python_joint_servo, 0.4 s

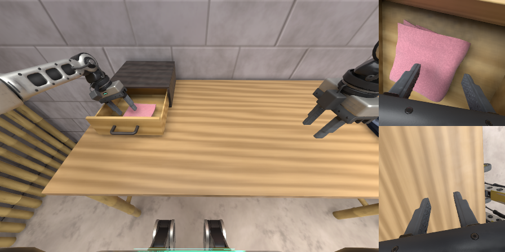R joints 119 80 -110 117 -81 95 -54, 355 -355 967, -1 0 -100, -100 -1 1, 40. L joints 83 45 -89 63 -74 79 15, 551 282 863, 0 -33 -95, 1 95 -33, 71. Torso joints 365. Base. Head 0 48. Camera 119 0 1236, 67 0 -74, 0 -100 0
right.servo_j([2.073, 1.390, -1.921, 2.046, -1.422, 1.666, -0.936])
right.gripper.move(0.040)
left.servo_j([1.444, 0.787, -1.550, 1.095, -1.296, 1.377, 0.255])
left.gripper.move(0.071)
torso.move(0.365)
base.move(0.000, 0.000, 0.000)
head.move(0.001, 0.839)

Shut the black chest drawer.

right.servo_j([2.079, 1.389, -1.917, 2.043, -1.416, 1.675, -0.936])
left.servo_j([1.531, 0.792, -1.619, 1.113, -1.289, 1.408, 0.281])
torso.move(0.361)
